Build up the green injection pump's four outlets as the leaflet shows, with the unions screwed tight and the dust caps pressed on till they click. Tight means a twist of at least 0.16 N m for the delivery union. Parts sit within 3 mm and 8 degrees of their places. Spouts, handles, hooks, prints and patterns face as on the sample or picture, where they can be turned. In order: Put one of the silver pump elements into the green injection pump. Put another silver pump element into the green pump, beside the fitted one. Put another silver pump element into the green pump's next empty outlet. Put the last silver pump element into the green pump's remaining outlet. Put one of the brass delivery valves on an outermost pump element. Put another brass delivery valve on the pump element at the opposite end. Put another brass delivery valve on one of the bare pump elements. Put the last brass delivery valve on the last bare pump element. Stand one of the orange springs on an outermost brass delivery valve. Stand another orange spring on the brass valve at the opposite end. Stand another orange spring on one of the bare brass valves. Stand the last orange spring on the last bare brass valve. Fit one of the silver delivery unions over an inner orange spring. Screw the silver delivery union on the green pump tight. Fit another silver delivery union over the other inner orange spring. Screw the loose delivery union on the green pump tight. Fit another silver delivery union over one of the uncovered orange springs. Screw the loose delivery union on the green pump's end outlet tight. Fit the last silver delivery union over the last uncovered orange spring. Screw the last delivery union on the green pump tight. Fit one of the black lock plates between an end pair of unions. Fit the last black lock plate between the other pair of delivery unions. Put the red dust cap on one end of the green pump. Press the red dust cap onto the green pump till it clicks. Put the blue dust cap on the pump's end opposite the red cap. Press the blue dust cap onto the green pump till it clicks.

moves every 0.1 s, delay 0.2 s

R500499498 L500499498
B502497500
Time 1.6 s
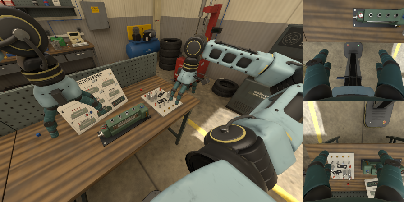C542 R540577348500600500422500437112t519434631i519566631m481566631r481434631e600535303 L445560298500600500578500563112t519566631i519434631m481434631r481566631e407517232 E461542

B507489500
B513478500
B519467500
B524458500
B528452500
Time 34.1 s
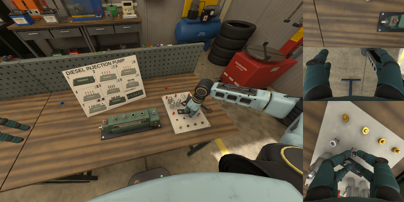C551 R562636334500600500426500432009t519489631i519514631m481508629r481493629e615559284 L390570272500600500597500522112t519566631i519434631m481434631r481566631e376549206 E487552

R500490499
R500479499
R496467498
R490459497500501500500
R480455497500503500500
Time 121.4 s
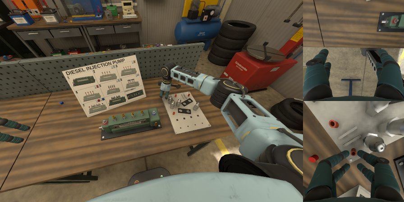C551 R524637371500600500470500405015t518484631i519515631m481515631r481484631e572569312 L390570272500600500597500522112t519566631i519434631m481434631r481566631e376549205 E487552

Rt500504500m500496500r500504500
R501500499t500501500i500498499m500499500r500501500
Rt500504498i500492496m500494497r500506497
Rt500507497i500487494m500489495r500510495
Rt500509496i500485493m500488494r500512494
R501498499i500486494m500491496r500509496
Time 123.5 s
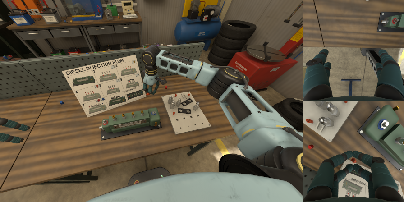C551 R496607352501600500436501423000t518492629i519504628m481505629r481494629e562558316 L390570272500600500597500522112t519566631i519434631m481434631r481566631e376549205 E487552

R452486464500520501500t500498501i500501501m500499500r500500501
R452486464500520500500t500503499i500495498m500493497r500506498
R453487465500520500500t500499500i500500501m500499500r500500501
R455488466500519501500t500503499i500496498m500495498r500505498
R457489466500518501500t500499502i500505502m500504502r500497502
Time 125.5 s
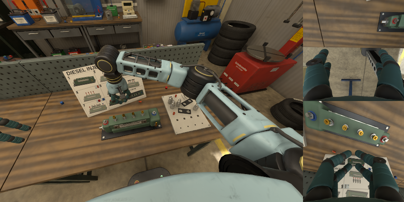C551 R464597334491599512418499443008t518488631i519512631m481512631r481488631e546556315 L390570272500600500597500522112t519566631i519434631m481434631r481566631e376549205 E487552

R524520539515463519500
R524523538513464520500t500497500i500503500m500503500r500497500
R523527535510467520500m500502500r500498500
R521530533508470519500i500502500m500502500r500498500
R519533529506475517500
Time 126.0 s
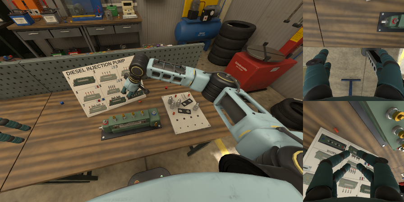C551 R471605351457589518458499409016t518484631i519516631m481516631r481484631e568566314 L390570272500600500597500522112t519566631i519434631m481434631r481566631e376549205 E487552

R516535525504479514500t500499500i500501500r500499500
R513537519503484512500i500501500
R510537514502488509500e494519494
R507537508501492506500e492516495
R505534505501495504500
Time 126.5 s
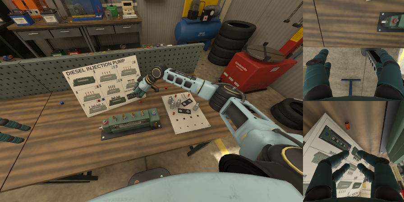C551 R477619361436576506490499400019t518482631i519517631m481517631r481483631e572576309 L390570272500600500597500522112t519566631i519434631m481434631r481566631e376549205 E487552

R503529502
R502522501
R502514499
hold
hold
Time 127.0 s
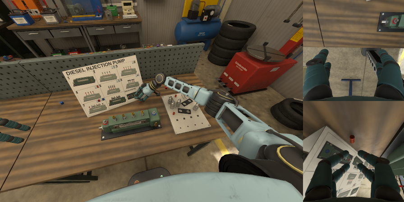C551 R478632363432573502497500400019t518482631i519518631m481517631r481483631e569580308 L390570272500600500597500522112t519566631i519434631m481434631r481566631e376549205 E487552

hold
hold
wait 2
R502508501500501500500
R502516501500503500500
R502520501
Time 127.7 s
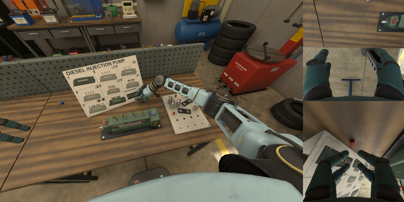C551 R478633363432573503496500400019t518482631i519518631m481517631r481483631e569581308 L390570272500600500597500522112t519566631i519434631m481434631r481566631e376549205 E487552

R502519500t500505500i500494500m500494500r500505500
R502513500
Rt500505500r500505500
Ri500496499m500496499r500504499
Rt500504498i500493497m500493497r500507497
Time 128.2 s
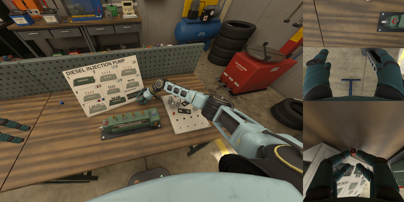C551 R479640364432573504494500400010t518487631i519513631m481512631r481487631e567584307 L390570272500600500597500522112t519566631i519434631m481434631r481566631e376549205 E487552

hold
Rt500505498i500493497m500494498r500505498
Ri500493498m500497499
hold
Rt500504499
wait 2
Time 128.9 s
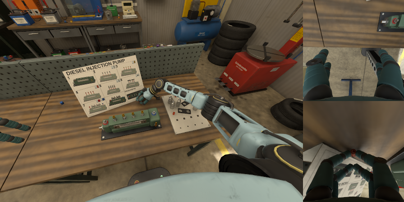C551 R479640364432573504494500400008t518488631i519512631m481506629r481492629e567584307 L390570272500600500597500522112t519566631i519434631m481434631r481566631e376549205 E487552

Rt500503499i500495498m500499500r500501500
Rm500501500
Ri500496499r500500501
Rt500502499m500501500r500499500
Ri500497499
Rr500499500
Rt500502500m500501501
hold
R501497499
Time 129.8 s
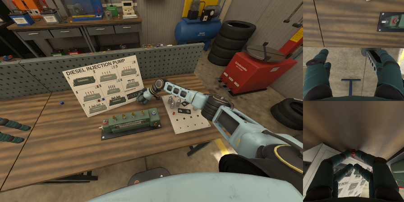C551 R479640364432573504494500400008t518488631i519512631m481508629r481491629e567584307 L390570272500600500597500522112t519566631i519434631m481434631r481566631e376549205 E487552

R501493499
R501489499
R501484498500501499500
R501476496499505495500
R501468494499509491500
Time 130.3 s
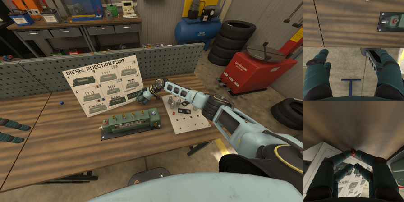C551 R479638364432573504494500400008t518487631i519512631m481509630r481491630e568583307 L390570272500600500597500522112t519566631i519434631m481434631r481566631e376549205 E487552

R500461492498513486500i500498500e507470512
R500457490497515483500r500499501e501466514
R500455490496517482500e493464515
R501454489495518481500
R501456489493519481500
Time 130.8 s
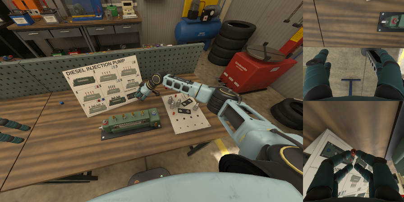C551 R479625361446583512479500402009t518488631i519513631m481509630r481491630e571572311 L390570272500600500597500522112t519566631i519434631m481434631r481566631e376549205 E487552

R501458488492520480500
R501464486490521480500
R502469486490522481500
R503475485488522482500
R503480484487522483500
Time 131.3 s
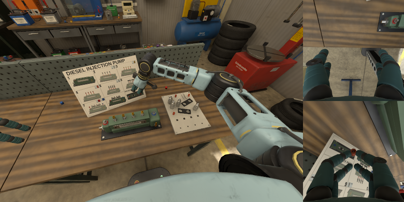C551 R479608357475596513452500412009t518488631i519513632m481509630r481490631e561559316 L390570272500600500597500522112t519566631i519434631m481434631r481566631e376549205 E487552

R504485483486522483500
R504488483485523484500
R505490483485523486500
R505493482484523487500
R506495482483523488500
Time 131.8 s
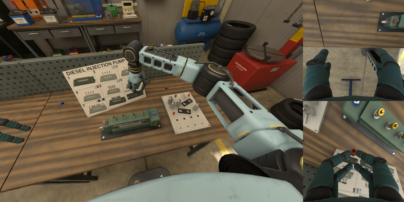C551 R481601351501600499426500433009t518488631i519513632m481509630r481490631e548553316 L390570272500600500597500522112t519566631i519434631m481434631r481566631e376549205 E487552

R507497482483523490500
R507498481482523491500e483497496
R508500481482523492500e489496497
R508500481481523493500i499496499
R509501480481523495500
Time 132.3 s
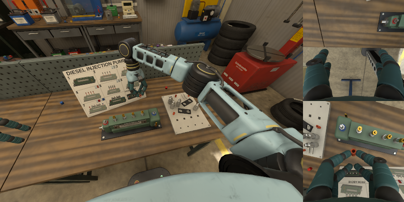C551 R484600343511595472408500461009t518488631i519513632m481509630r481490631e540552314 L390570272500600500597500522112t519566631i519434631m481434631r481566631e376549205 E487552

R509501479480523496500e506507501
R510501479480523498500e515510503
R510502479480524499500e521514504
R510504478480523500500e527518503
R509509480482521501500e528522501
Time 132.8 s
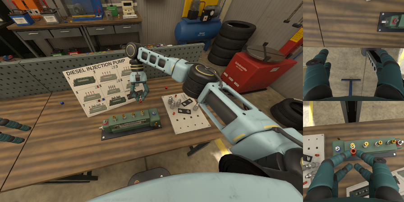C551 R487600334503583445400500494008t518488631i519512632m481509630r481490631e544556315 L390571272500600500597500522112t519566631i519434631m481434631r481566631e376550205 E487552

R508515482485518502500
R505519488489512502500
R503519493
R502514496
hold
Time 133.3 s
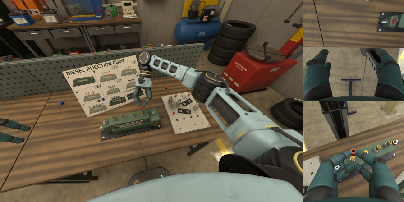C551 R488605327486569429402500520008t518488631i519512632m481509630r481490631e553564315 L390570272500600500597500522112t519566631i519434631m481434631r481566631e376549205 E487552

hold
hold
hold
hold
hold
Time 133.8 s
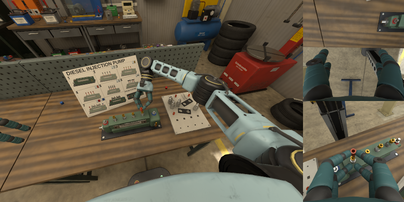C551 R489607327485568428402500521008t518488631i519512632m481509630r481490631e554565314 L390570272500600500597500522112t519566631i519434631m481434631r481566631e376549205 E487552

R501498500507501499500
R502496501514501497500
R502495502519501496500
R503495502521500496500
R502495502521500496500
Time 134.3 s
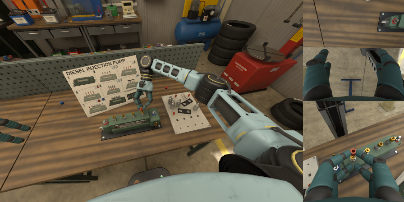C551 R489607327486577437402500521008t518488631i519512632m481509630r481490631e557563315 L390570272500600500597500522112t519566631i519434631m481434631r481566631e376549205 E487552

R502497501519500496500
R502500500514500497500
R502504500
R502506500
R502507500
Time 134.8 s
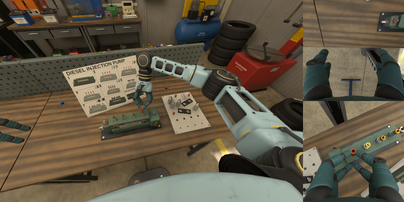C551 R489607329491590457402500521008t518488631i519512632m481509630r481490631e562560316 L390570272500600500597500522112t519566631i519434631m481434631r481566631e376549205 E487552

hold
hold
hold
hold
R501496499498500500500
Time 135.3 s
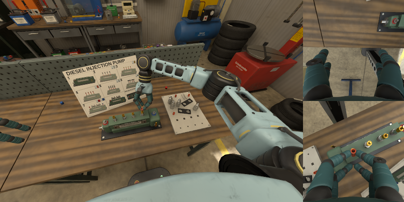C551 R489609329491590458402500521008t518488631i519512632m481509630r481490631e562561315 L390570272500600500597500522112t519566631i519434631m481434631r481566631e376549205 E487552

R501494499495500501500
R501495499489500502500
R501498498484500504500
R502501498480500505500e485509499
R502503498478500505500
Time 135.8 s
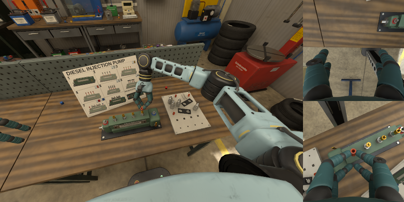C551 R489607329489585449402500521008t518488631i519512632m481509630r481490631e560562315 L390570272500600500597500522112t519566631i519434631m481434631r481566631e376549205 E487552

R501505498480500505500i499497499
R501506497484500504500i499497499
R501506497490500502500i499497499
R502506498495500501500i499497499
R502506499i499497499
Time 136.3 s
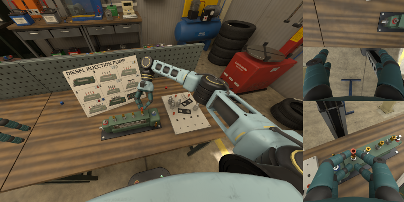C551 R489609327485568429402500521008t518488631i519512632m481509630r481490631e554566314 L390570272500600500597500522112t519566631i519434631m481434631r481566631e376549205 E487552

R502506499i499497499
R501507499i499497499
R501507499i499497499
Ri499497499
Ri499497499
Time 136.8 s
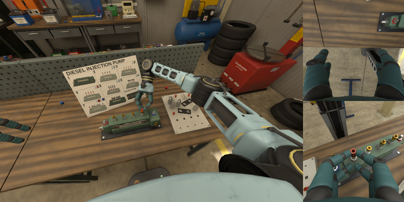C551 R489612328484567427402500521008t518488631i519512632m481509630r481490631e553567314 L390570272500600500597500522112t519566631i519434631m481434631r481566631e376549205 E487552

Ri499497499
Ri499497499
Ri499497499
Ri499497499
Rt500501500i499498499
Rt500499500i500501500
Rt500498500i500502500m500502500r500498500
Rt500496500i500504500m500505500r500495500
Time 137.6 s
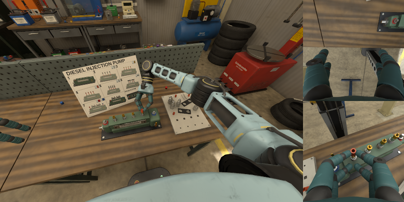C551 R489612328484567427402500521008t518488631i519512632m481509630r481490631e553567314 L390570272500600500597500522112t519566631i519434631m481434631r481566631e376549205 E487552

Rt500493500i500507500m500509500r500492500
Rt500495500m500508501r500492501
R502495499m500506501
R502487499r500497500
R506481501501501500500i500500499m500502500
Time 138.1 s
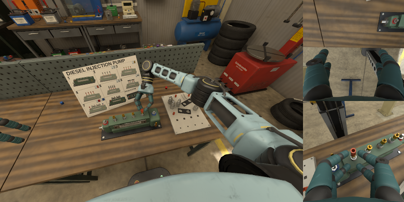C551 R489612328484567427402500521022t518481631i519519632m481517631r481483631e553567314 L390570272500600500597500522112t519566631i519434631m481434631r481566631e376549205 E487552

R512480505503502500500
R523482511506504499500e523488504
R535485519509507498500e533486503
R547489526511509496500e540486500
R554492530513511495500e544486497
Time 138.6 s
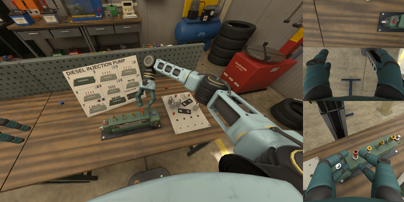C551 R494606330483570431403500524022t518481631i519519631m481519631r481481631e561563315 L390571272500600500597500522112t519566631i519434631m481434631r481566631e376549205 E487552

R559494533515511495500
R560495534515512494500
R561496534516512493500
R561496533515512492500
R560496533515512492500
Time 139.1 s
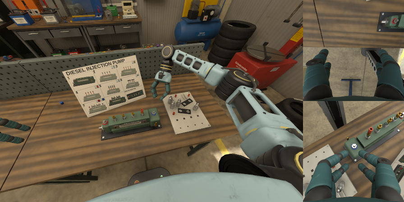C551 R516603344478584450408500539022t518481631i519519631m481519631r481481631e579558313 L390570272500600500597500522112t519566631i519434631m481434631r481566631e376549205 E487552

R560496534515512492500e527488489
R560496533515512491500e523488491
R559497533514512490500e519488491
R558497532514512490500
R557496532513512490500
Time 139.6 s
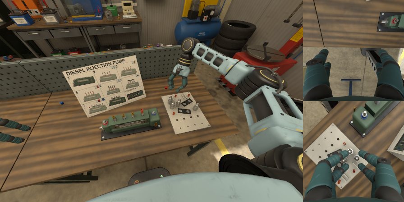C551 R540602359481594472416500555022t518481631i519519631m481519631r481481631e590554308 L390571272500600500597500522112t519566631i519434631m481434631r481566631e376550205 E487552

R554498530512511490500
R549501527511510490500
R541508523509509491500
R535517519508507492500
R528528515506506494500
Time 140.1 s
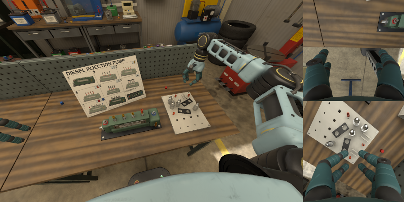C551 R563602373492599491426500568022t518481631i519519631m481519631r481481631e594552306 L390570272500600500597500522112t519566631i519434631m481434631r481566631e376550205 E487552

R521537511505504495500
R515542508504503496500
R510543505503502497500e496512501
R506541502
R503539501
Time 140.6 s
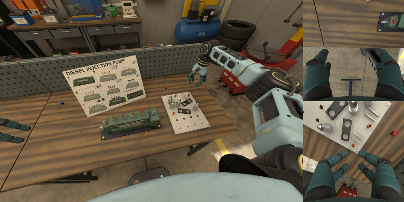C551 R573615379499600499432500573022t518481631i519519631m481519631r481481631e594556306 L390570272500600500597500522112t519566631i519434631m481434631r481566631e376550205 E487552

R501534500
R501528499
R501520499
R501511499501501500500
R500504498
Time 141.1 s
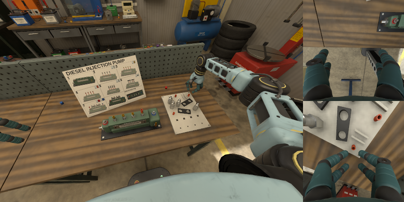C551 R574629379500600499432500573022t518481631i519519631m481519631r481481631e592561306 L390570272500600500597500522112t519566631i519434631m481434631r481566631e376549205 E487552

hold
hold
hold
hold
hold
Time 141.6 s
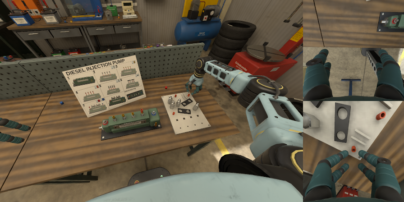C551 R574631379500600500433500574022t518481631i519519631m481519631r481481631e592561306 L390570272500600500597500522112t519566631i519434631m481434631r481566631e376549205 E487552

hold
hold
R500499499
R499499499
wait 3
R501507499
R501514500
R501517500
R501516499t500506500i500496500m500495500r500504500
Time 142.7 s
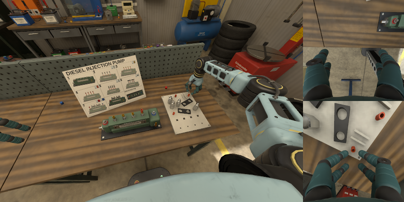C551 R574632380500600500433500574022t518481631i519519631m481519631r481481631e591562306 L390570272500600500597500522112t519566631i519434631m481434631r481566631e376549205 E487552

R500512499
R500507499t500506500i500496500m500495500r500504500
Rt500504500i500496500m500495500r500504500
Rt500503500i500496500m500496500r500504500
Ri500496500r500504500
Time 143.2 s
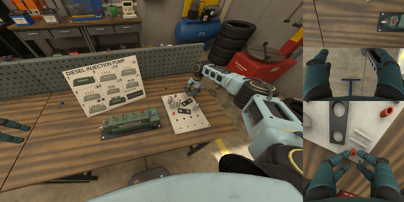C551 R574638380500600500433500574012t518487631i519515631m481514631r481485631e590564307 L390570272500600500597500522112t519566631i519434631m481434631r481566631e376549205 E487552

Rt500504498i500496498m500496498r500503498
Rt500505498i500494498m500495498r500504498
Rt500506498i500493497m500494498r500505498
hold
hold
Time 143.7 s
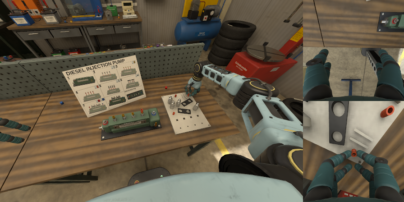C551 R574638380500600500433500574009t518489631i519514631m481508630r481490629e590564307 L390570272500600500597500522112t519566631i519434631m481434631r481566631e376549205 E487552

hold
hold
R500498499
R500490498
R499479498
R495465496
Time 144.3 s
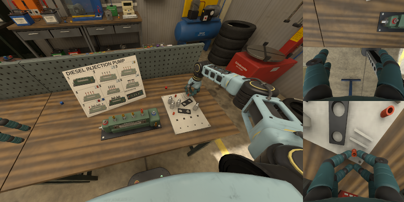C551 R574637380500600500433500574009t518489631i519514631m481506629r481492629e590564307 L390570272500600500597500522112t519566631i519434631m481434631r481566631e376549205 E487552

R489456493
R478453487e512480496
R468455482
R457461476
R450467472
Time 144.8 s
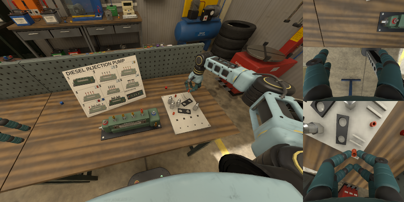C551 R568621377500600501433499574009t518489631i519514631m481506629r481492629e595557305 L390570272500600500597500522112t519566631i519434631m481434631r481566631e376549205 E487552

R444474470
R441479468
R438483467
R436486465e483495511
R435488465
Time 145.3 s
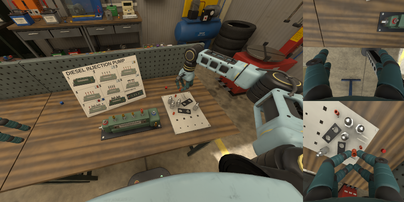C551 R545610365500600501433500574008t518489631i519514631m481506629r481492629e595555306 L390570272500600500597500522112t519566631i519434631m481434631r481566631e376549205 E487552

R435489465
R435489465
R435489465
R436489465
R437489465e458495514
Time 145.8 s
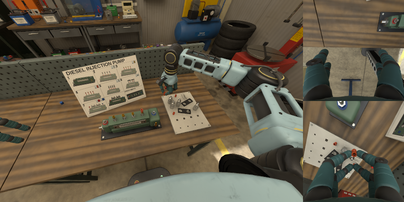C551 R518605351500600501433500574008t518489631i519514631m481506629r481492629e584553311 L390570272500600500597500522112t519566631i519434631m481434631r481566631e376549205 E487552

R437489465
R437489465
R437489466
R437489466
R439490467
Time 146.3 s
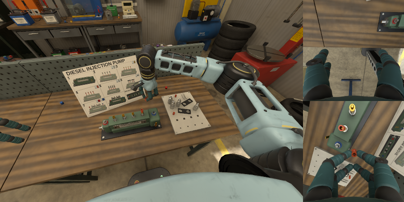C551 R492601337500600500433500574008t518489631i519514631m481506629r481492629e565552316 L390570272500600500597500522112t519566631i519434631m481434631r481566631e376549205 E487552

R441491468
R445493469e446493494
R448495471
R454498474
R461501478
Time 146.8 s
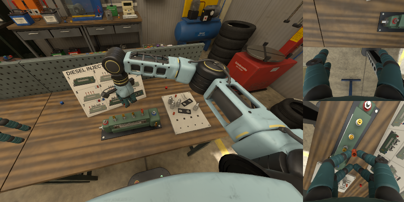C551 R467597324501600500433500574008t518489631i519514631m481506629r481492629e543550315 L390570272500600500597500522112t519566631i519434631m481434631r481566631e376549205 E487552

R472505484
R482509489
R492514494
R498516497
R501512499
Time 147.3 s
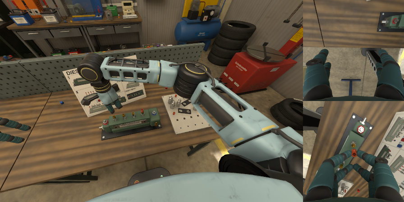C551 R455600318500600500433500574008t518489631i519514631m481506629r481492629e531551311 L390570272500600500597500522112t519566631i519434631m481434631r481566631e377549206 E487552

R501506499
hold
hold
hold
hold
hold
